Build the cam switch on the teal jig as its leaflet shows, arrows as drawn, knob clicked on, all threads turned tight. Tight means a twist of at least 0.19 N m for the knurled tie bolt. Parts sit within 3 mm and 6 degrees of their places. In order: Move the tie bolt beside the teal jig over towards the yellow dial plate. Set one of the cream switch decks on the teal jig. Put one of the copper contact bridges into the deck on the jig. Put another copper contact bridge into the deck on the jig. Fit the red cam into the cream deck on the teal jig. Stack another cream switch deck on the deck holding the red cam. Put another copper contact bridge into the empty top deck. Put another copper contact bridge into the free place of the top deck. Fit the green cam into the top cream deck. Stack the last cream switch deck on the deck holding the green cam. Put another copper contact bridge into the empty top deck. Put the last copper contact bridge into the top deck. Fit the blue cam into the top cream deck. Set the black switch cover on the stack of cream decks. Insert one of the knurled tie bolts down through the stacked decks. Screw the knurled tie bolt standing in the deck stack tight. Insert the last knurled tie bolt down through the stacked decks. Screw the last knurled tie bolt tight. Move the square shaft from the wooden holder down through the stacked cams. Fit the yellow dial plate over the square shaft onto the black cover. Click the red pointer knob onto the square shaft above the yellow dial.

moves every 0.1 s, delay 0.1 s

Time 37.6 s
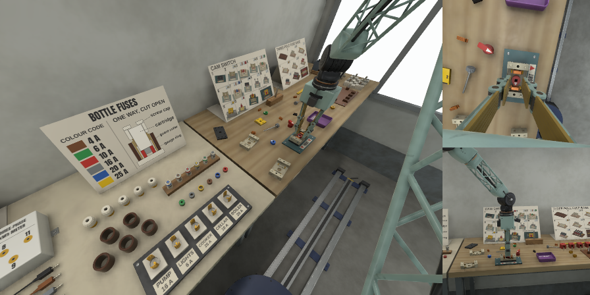C547 R604633403500600500565500424031e579473318

R477490470500524500540
R472492463500530500540
R470495459500533500540
R469498459499534501540
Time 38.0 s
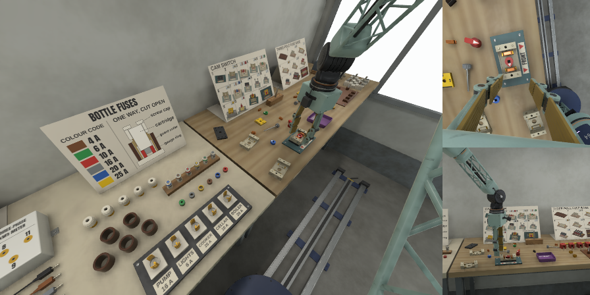C547 R594629391501600501533501406081e574465308

R468500458499534501532
R468501458498534501500
R469501459498533501500
R472503462498531502500
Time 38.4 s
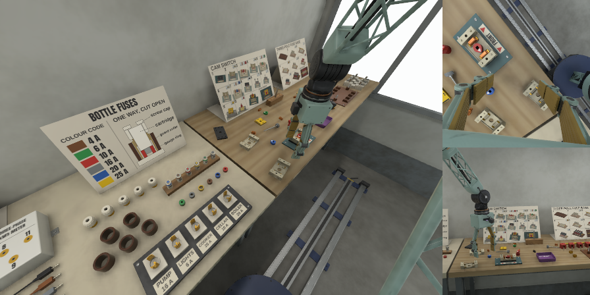C547 R580629373501600501483502402120e566457296

R475503466499527502500
R478505471498523502500
R482504477498519501500
R487505483498514501500
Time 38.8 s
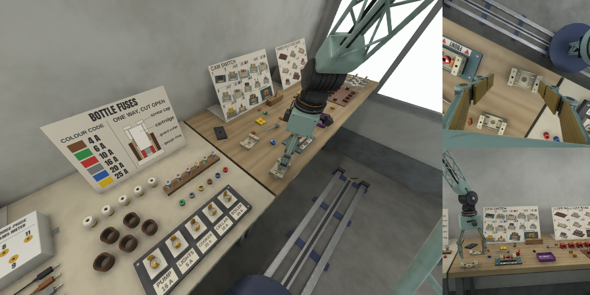C547 R570631360501600501447502415120e561452288

R492505489499509501500
R496504494499505501500
hold
R499500499499500501500
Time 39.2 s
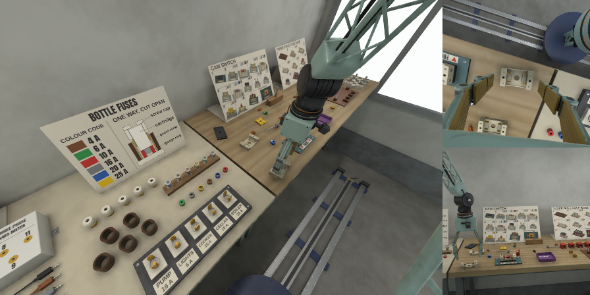C547 R566632355501600501436501423120e559452286

R500500500
hold
R500504500
R500513500
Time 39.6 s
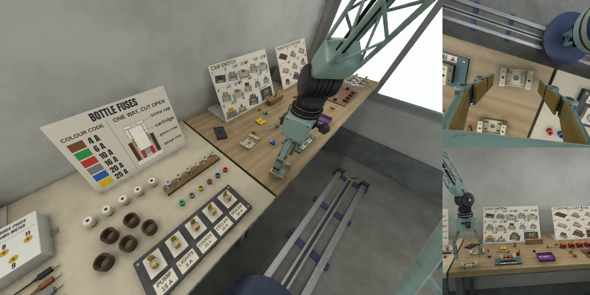C547 R566632355500600500437500423120e559452287

R500521501
R500522501
R500517500
R500511500
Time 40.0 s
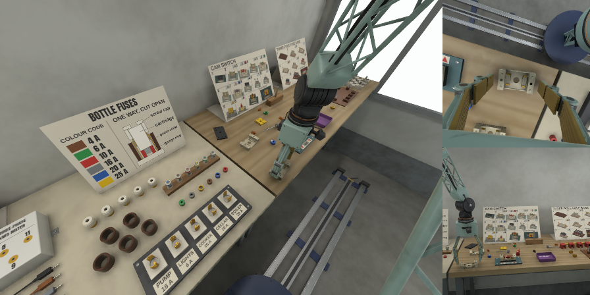C547 R566640355500600499437500423120e560455293

R500507500501500500476
R500504500
R500502499500500500500
hold
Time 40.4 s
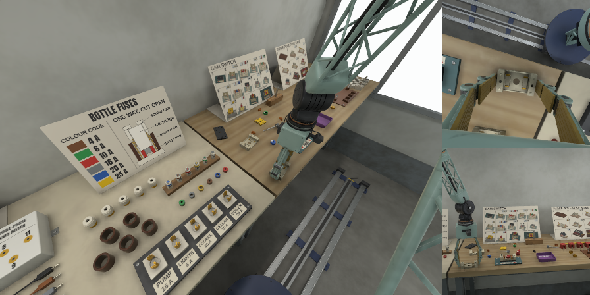C547 R566643355500600500437500423100e560456296

R500500500
hold
R500500500500500500495
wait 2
R502488504
R506476509500501500500
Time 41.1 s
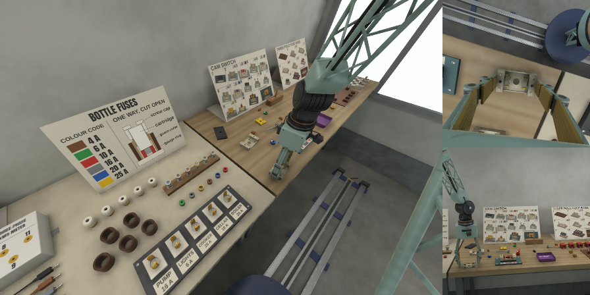C547 R566643355500600500437500423099e560456296

R515470519500502500500
R524474531500503500500
R530479539499503500500
R532485542500504499500
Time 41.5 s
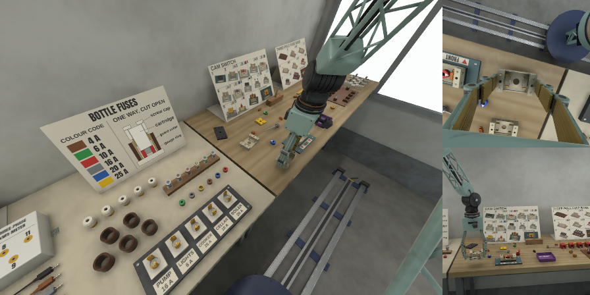C547 R574631365499600500434499425099e562454292

R533491544501504499500
R533494544502504499500
R533497544502504499500
R533499543502504498500
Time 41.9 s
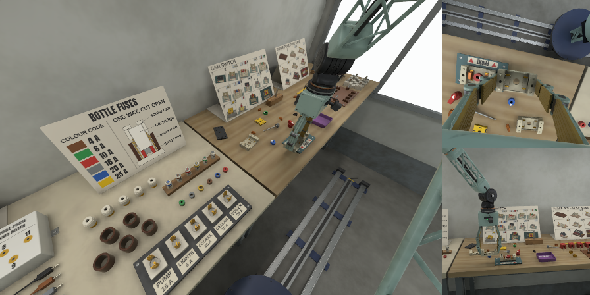C547 R587627383498600499430498429099e569459300

R532501541502503498500
R528503537501503498500
R523505531502503498500
R518506524502502499500
